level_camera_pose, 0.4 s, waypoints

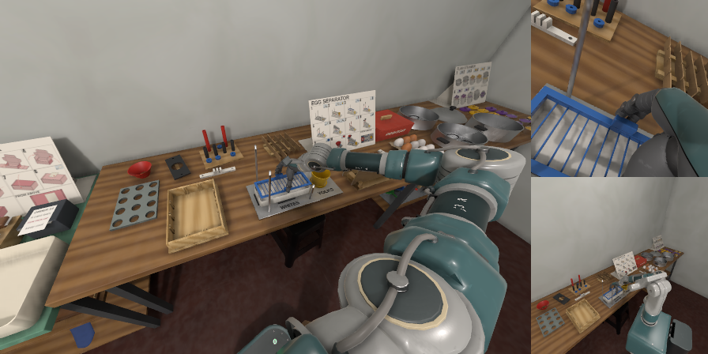R 72 537 511, -24 97 -8, -34 0 94, 86, tips 15 -5 125, 24 97 126, 6 97 126, -10 43 56, -22 42 51. Base. Head -35 45. Camera 625, 0 71 70, 100 0 0
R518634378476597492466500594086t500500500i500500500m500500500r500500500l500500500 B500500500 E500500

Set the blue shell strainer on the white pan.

R518637378477597492466499594072t502541500i498477501m499477499
